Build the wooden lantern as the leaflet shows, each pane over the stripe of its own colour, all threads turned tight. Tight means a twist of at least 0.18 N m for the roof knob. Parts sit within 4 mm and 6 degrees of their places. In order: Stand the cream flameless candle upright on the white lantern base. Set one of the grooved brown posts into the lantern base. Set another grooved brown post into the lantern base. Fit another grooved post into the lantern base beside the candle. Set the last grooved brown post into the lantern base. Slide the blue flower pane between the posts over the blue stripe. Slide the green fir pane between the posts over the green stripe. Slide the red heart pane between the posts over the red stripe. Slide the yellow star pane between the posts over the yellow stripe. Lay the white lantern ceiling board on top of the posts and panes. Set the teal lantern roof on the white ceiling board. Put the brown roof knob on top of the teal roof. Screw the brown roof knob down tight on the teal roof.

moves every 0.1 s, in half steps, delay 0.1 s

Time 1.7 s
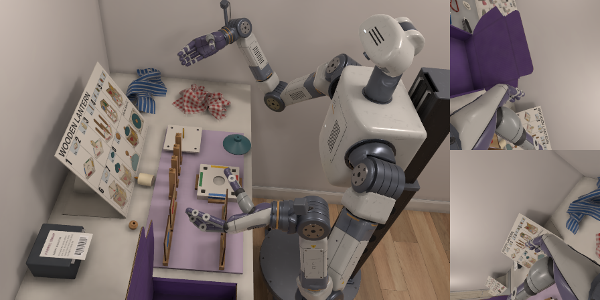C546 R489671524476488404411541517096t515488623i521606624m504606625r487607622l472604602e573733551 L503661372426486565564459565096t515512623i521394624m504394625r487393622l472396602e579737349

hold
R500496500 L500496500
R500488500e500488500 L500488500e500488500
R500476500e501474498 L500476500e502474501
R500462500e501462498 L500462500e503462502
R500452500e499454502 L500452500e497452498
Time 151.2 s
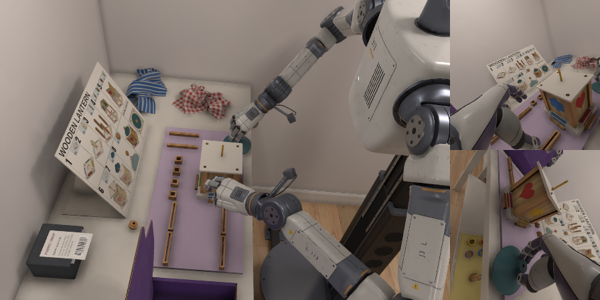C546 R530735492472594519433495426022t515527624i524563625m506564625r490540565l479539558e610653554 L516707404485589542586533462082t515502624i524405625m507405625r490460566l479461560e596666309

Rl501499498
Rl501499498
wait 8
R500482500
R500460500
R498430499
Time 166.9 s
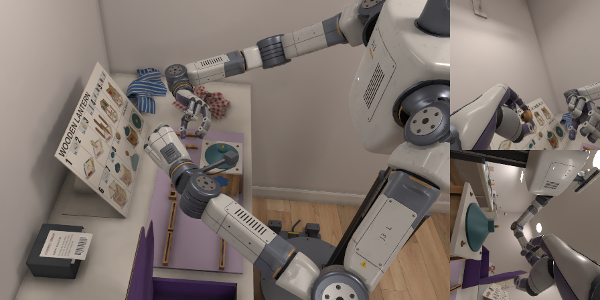C546 R490685442483538409577447464042t515518624i523575625m506575625r490540566l479539559e551660515 L477664416479553582559574468011t515473624i515437625m507456568r491460560l480462554e566666322

L545592520580496495500e613614686
L536616516563494498500e574568661
R500500497 L522624513540496499500
R496506482 L511604508520498500500
R493514465 L505574503508500499500
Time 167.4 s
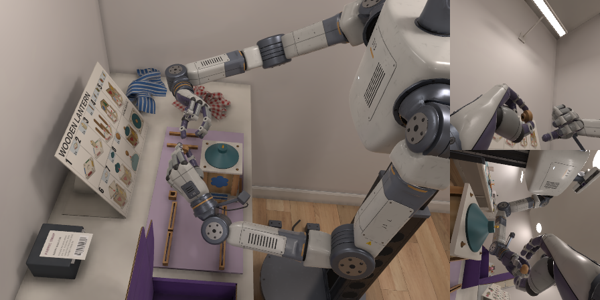C546 R490685442483538409577447464042t515518624i523575625m506575625r490540566l479539559e551660515 L487683421478500598561578514011t515473624i515437625m507456568r491460560l480462554e587690359

R493518455 L502538501503500500500
R491518457
R495512472
hold
hold
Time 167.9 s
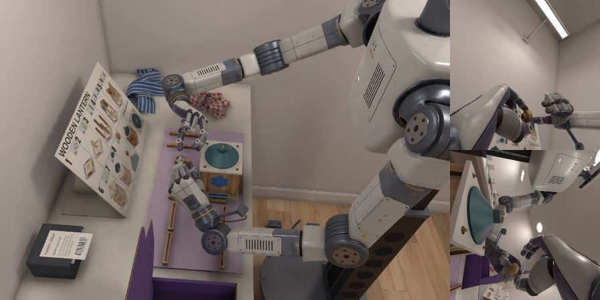C546 R489689433484538409577447464042t515518624i523575625m506575625r490540566l479539559e549661507 L487693421478496597561577517011t515473624i515437625m507456568r491460560l480462554e585690364

hold
L500502500
R497502493501498498500
R493508485502494497500
R492510477501492496500
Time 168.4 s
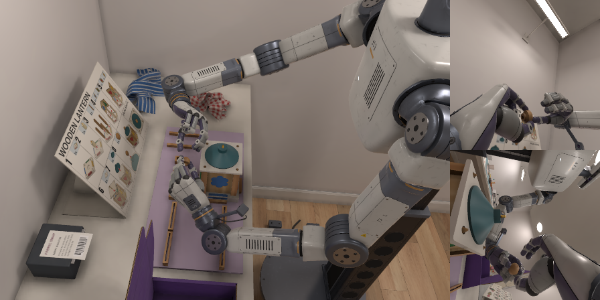C546 R489689432484538409577447464042t515518624i523575625m506575625r490540566l479539559e548661507 L487693421478496597561577517011t515473624i515437625m507456568r491460560l480462554e585690364

R493512473500494497500
R495512472501496498500
R497510476
R498506482
R500504490
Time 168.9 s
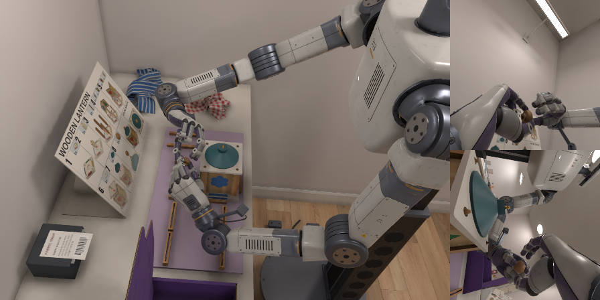C546 R487692426489539408577445468042t515518624i523575625m506575625r490540566l479539559e544659497 L487693421478496597561577517011t515473624i515437625m507456568r491460560l480462554e585690364

hold
hold
hold
R500500500t500505500i500495500m500495500
R498502499
R500502497i500495500m500495500
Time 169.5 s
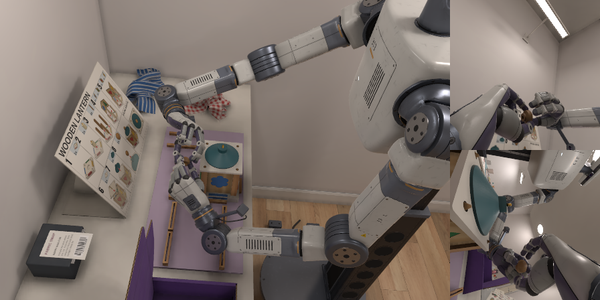C546 R487693425489539409577445467040t515519624i523574626m506574625r490540566l479539559e543659496 L487693421478496597561577517011t515473624i515437625m507456568r491460560l480462554e585690364

Rt500504500i500495500m500495500
Ri500495500m500495500
Rt500504500i500495500m500495500
R500502500t500504500i500495500m500495500
Rt500504500i500495500m500495500
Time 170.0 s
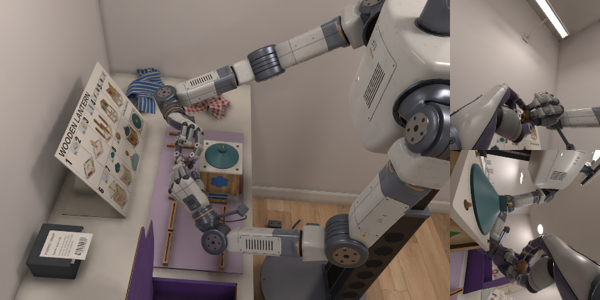C546 R487693424489539409577445467025t515525624i523565626m506566625r490540566l479539559e543659496 L487693421478496597561577517011t515473624i515437625m507456568r491460560l480462554e585690364

Rt500501500i500494500m500495500
Rt501505499i500497499m500497499r500500499
Rt501513497i499495498m500495497r500500497l501501498
Rt502518495i499493497m499493496
Rr500500497l501500497
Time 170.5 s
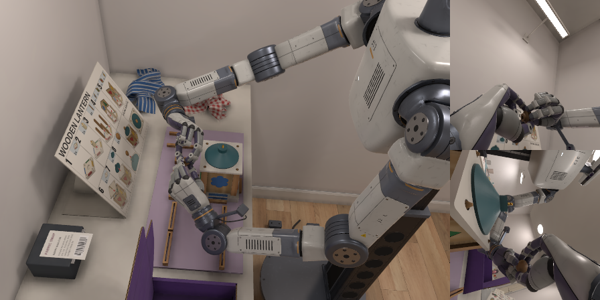C546 R487693424489539409577445467020t515527624i524562626m507562625r490540565l479539559e543659496 L487693421478496597561577517011t514473624i515437625m507456568r491460560l480462554e585690364

Rt502518495i499491497m500491497r500500497l500500498
Rt502517495m500491497r500500497l500500498
Rl501499498
Ri498491497
hold
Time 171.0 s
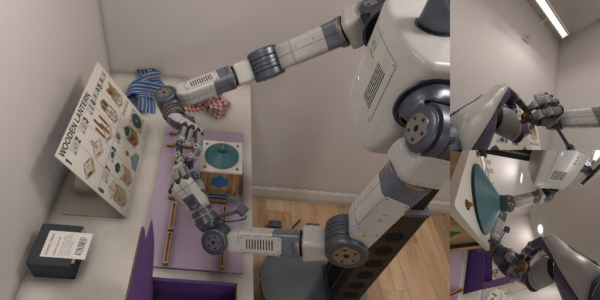C546 R487693424489539409577445467018t515528624i524562625m506562625r491540560l480539555e543659496 L487693421478496597561577517011t515473624i515438625m507456568r491460560l480462554e585690364

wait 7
Lt501492498i501508498l499500500
Lt500499500i500501500l500500501
Lt500502500i500498500l501500500
Lt500504500i500496500l501500500
Lt500510500i500487500m500500502r500500502l500500501
Lt501522500i500476500m500501503l500500503
Lt501524500i500473499m500501503
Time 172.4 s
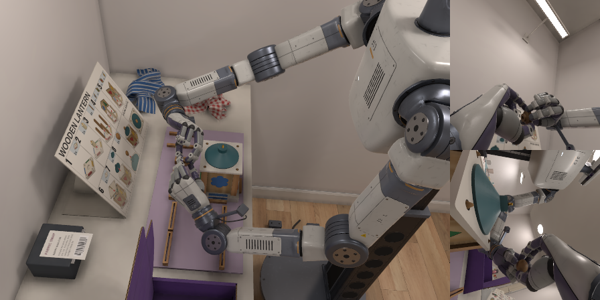C546 R487693424489539409577445467018t515528624i524562625m506562625r491540560l480539554e543659496 L487693421478496597561577517020t514479624i515431626m507456569r491460560l479462555e585690364

Lt501516500i500482499m500500504r500500502
Lt500507500r500500502l500500501
Lr500500502l500500501
Lr500500502
Ll500499501
Lr499500502
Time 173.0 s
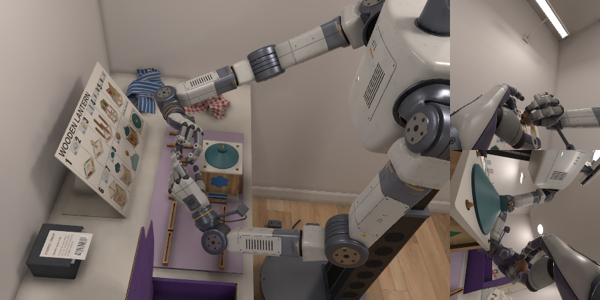C546 R487693424489539409577445467018t515528624i524562625m506562625r491540560l480539554e543659496 L487693421478496597561577517056t515502624i515405625m507457574r491460565l479462558e585690364

L500498500l500499501
hold
hold
R501496508 L500500493
R503490524 L503500482
R507476535507492500500 L510500475494500498500
